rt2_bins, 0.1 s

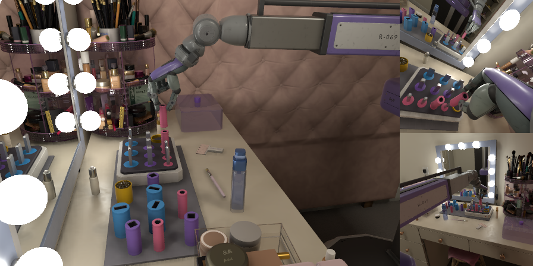R 795 -91 170, 1 0 -100, 95 -30 1, 13, tips 15 34 122, 23 62 123, 6 60 123, -8 29 64, -17 31 56. Camera 816 745 447, -13 -91 -40, -99 14 0

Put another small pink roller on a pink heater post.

0 128 128 123 128 127 128 255 128 128 128 128 128 128 128 128 128 128 128 128 128 128 128
